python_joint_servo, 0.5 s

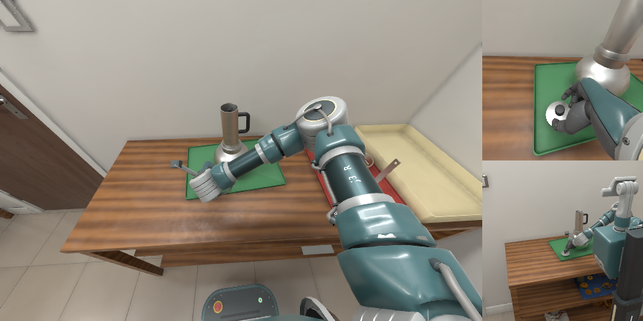R joints 92 13 -121 109 -149 71 -23, 526 108 831, 24 46 -86, 89 -45 1, 30, tips 15 16 124, 15 79 126, 6 44 75, -10 41 66, -22 39 59. Torso joints 645. Camera 132 -11 1364, 66 -8 -75, -12 -99 0
arm.servo_j([1.611, 0.218, -2.106, 1.899, -2.607, 1.242, -0.401])
arm.gripper.move(0.030)
arm.move_thumb(0.015, 0.016, 0.124)
arm.move_index(0.015, 0.079, 0.126)
arm.move_middle(0.006, 0.044, 0.075)
arm.move_ring(-0.010, 0.041, 0.066)
arm.move_little(-0.022, 0.039, 0.059)
torso.move(0.645)

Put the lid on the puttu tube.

arm.servo_j([1.589, 0.212, -2.117, 1.883, -2.630, 1.236, -0.391])
arm.gripper.move(0.008)
arm.move_thumb(0.016, 0.034, 0.121)
arm.move_index(0.017, 0.059, 0.122)
arm.move_middle(0.006, 0.044, 0.072)
arm.move_ring(-0.010, 0.040, 0.065)
arm.move_little(-0.021, 0.039, 0.058)
torso.move(0.644)
